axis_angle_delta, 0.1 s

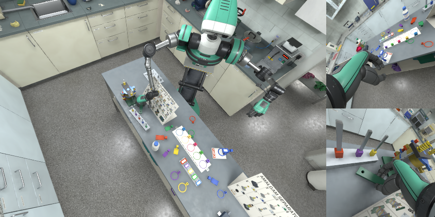R 505 -406 16, 0 0 -100, 17 -99 0, 21, tips 15 27 124, 24 62 125, 6 63 125, -9 40 58, -21 39 53. L 467 402 321, 0 0 -100, -92 39 0, 18, tips 15 -31 124, 23 -64 125, 6 -63 125, -10 -40 66, -22 -39 59. Base. Camera 1100 -163 1214, -46 -3 -88, -27 96 10

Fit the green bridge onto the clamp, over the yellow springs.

right position: -0.1 0.2 2.3; rotation: -0.57 -0.55 -0.62 0.1; gripper: 0.6; thumb: 0.3 2.5 -0.9; index: -0.2 -1.2 -0.4; middle: -0.1 -1.2 -0.5; ring: -0.1 0.1 -0.2; little: 0.0 0.1 -0.2
left position: 0.0 0.0 0.0; thumb: 0.0 0.1 0.0; index: 0.0 0.0 0.0; middle: 0.0 0.0 0.0; ring: 0.0 0.0 0.0; little: 0.0 0.0 0.0
base: 0.0 0.0 0.0
